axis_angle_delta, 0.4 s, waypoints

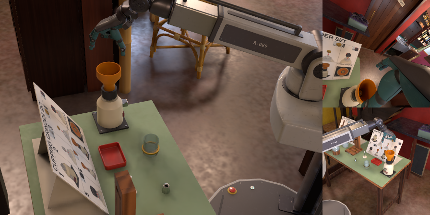R 733 122 365, 0 0 -100, 100 0 0, 93, tips 15 -10 122, 24 103 119, 6 105 123, -9 32 78, -19 32 71. Camera 264 1249 1132, 17 -75 -64, -96 -27 6

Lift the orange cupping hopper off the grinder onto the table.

position: 0.4 -2.1 0.0; rotation: -0.05 -0.01 -1.00 1.6; thumb: 0.0 0.0 0.0; index: 0.0 0.0 0.0; middle: -0.1 0.0 0.0; ring: 0.0 0.0 0.0; little: 0.1 0.0 0.0
